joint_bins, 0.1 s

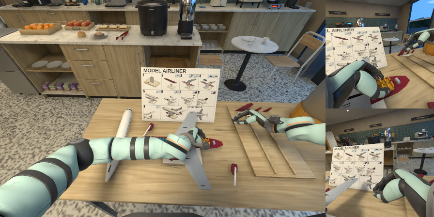R joints 59 89 -88 104 35 9 108, 487 -314 170, 13 76 -64, 98 -17 0, 0, tips 12 35 103, 18 42 105, 4 41 105. L joints 57 15 -74 97 28 -67 134, 417 -173 125, 0 -67 -74, -100 2 -2, 25, tips 13 -20 105, 18 -57 105, 4 -58 105. Torso joints 320. Base. Head 0 42. Camera 105 -2 632, 70 0 -71, 0 -100 0

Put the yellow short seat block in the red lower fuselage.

128 128 128 128 128 128 128 0 128 128 128 128 128 128 128 128 128 129 130 128 127 131 133 127 31 128 128 128 128 128 128 128 128 128 128 128 128 128 128 128
